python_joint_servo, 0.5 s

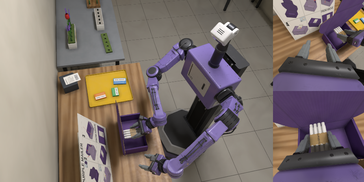R joints 68 -5 98 70 -17 107 53, 617 80 902, 74 -18 -65, -24 -97 0, 60. L joints 135 23 -4 75 60 -61 95, 659 306 1018, 43 -60 -67, -81 -58 0, 54. Torso joints 727. Base. Camera 920 613 2274, -28 -49 -83, -90 43 5
right.servo_j([1.194, -0.082, 1.711, 1.220, -0.302, 1.872, 0.924])
right.gripper.move(0.060)
left.servo_j([2.363, 0.410, -0.073, 1.308, 1.039, -1.066, 1.659])
left.gripper.move(0.054)
torso.move(0.727)
base.move(0.000, 0.000, 0.000)

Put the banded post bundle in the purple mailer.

right.servo_j([1.121, -0.154, 1.836, 0.974, -0.119, 1.712, 0.844])
right.gripper.move(0.050)
